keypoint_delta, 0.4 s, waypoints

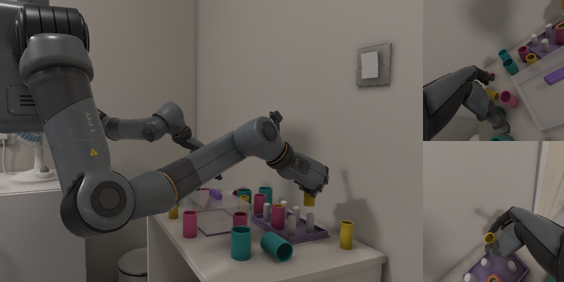R 245 190 788, 26 63 73, 86 19 -47, 12, tips 17 25 124, 25 62 125, 6 45 64, -14 43 57. L -29 222 1019, 0 100 0, -87 0 -49, 96, tips 17 13 122, 29 -106 124, 6 -107 125, -18 -107 121. Camera 319, 0 10 99, 100 -1 0

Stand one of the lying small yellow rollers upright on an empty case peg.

R503523494513490504493486515t502511498i499489497m500500500r500500500
